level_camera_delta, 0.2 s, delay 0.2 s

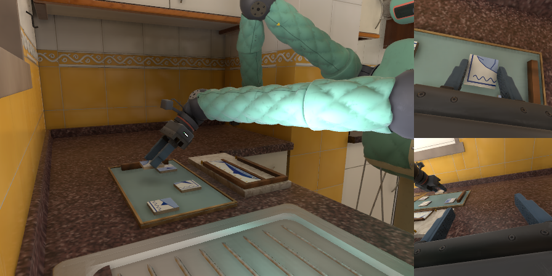R 42 149 1186, -85 1 -52, -52 -7 85, 110. L -148 211 738, -65 69 -30, -42 0 91, 54. Camera 1189, 0 20 98, 100 0 0

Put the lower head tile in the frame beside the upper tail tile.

R500500500500500500500 L580495579500497500490
